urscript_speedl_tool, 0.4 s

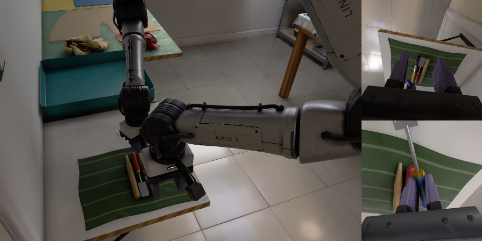R -103 625 628, 0 100 0, 71 0 70, 15. L -10 503 387, 0 100 0, -93 0 -37, 44. Base. Camera 677, 3 64 77, 100 -4 0

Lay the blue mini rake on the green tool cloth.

speedl(in_tool([-0.155, -0.137, 0.001, 0.02, 0.00, 0.85]), a=5) # right
rq_move(255) # right
speedl(in_tool([0.000, 0.000, 0.000, 0.00, 0.00, 0.00]), a=5) # left
rq_move(136) # left
set_base([0.000, 0.000, 0.000])
